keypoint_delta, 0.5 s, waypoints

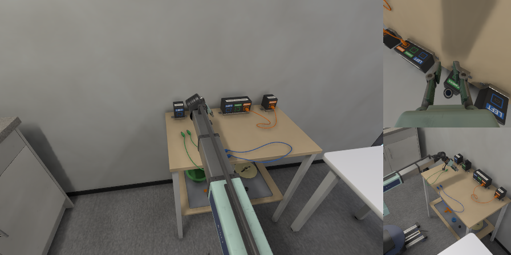R 107 618 919, 41 73 55, -81 57 -17, 27. Base. Camera 709, 0 61 79, 100 0 0

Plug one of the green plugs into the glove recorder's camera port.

R457510452354559491345505465 B500500500
